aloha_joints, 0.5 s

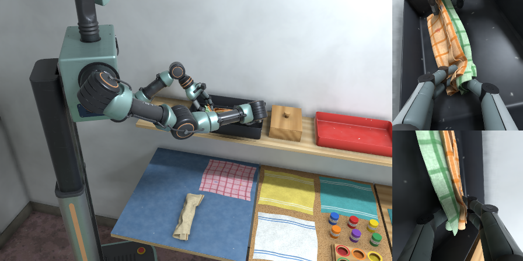R joints 50 -13 41 44 -72 -64, 688 80 1147, 20 80 -57, 31 50 81, 0, tips 0 -8 146, 12 9 148, -12 8 148. L joints 1 -7 125 9 -90 43, 520 162 1140, 58 -24 -78, -66 -70 -27, 0, tips 0 8 146, 12 -8 148, -12 -9 147. Torso joints 931. Base. Camera 148 -1186 1975, 19 80 -56, 98 -21 2
[0.023, -0.118, 2.177, 0.149, -1.568, 0.742, 0.00, 0.000, 0.008, 0.146, 0.012, -0.008, 0.148, -0.012, -0.009, 0.147, 0.867, -0.227, 0.723, 0.771, -1.252, -1.118, 0.00, 0.000, -0.008, 0.146, 0.012, 0.009, 0.148, -0.012, 0.008, 0.148, 0.931, 0.000, 0.000, 0.000]

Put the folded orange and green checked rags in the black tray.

[0.001, -0.166, 2.171, 0.098, -1.537, 0.697, 0.00, 0.000, -0.010, 0.137, 0.012, 0.010, 0.140, -0.012, 0.003, 0.141, 0.858, -0.219, 0.728, 0.778, -1.254, -1.128, 0.00, 0.000, 0.012, 0.137, 0.012, -0.008, 0.140, -0.012, -0.009, 0.141, 0.931, 0.000, 0.000, 0.000]
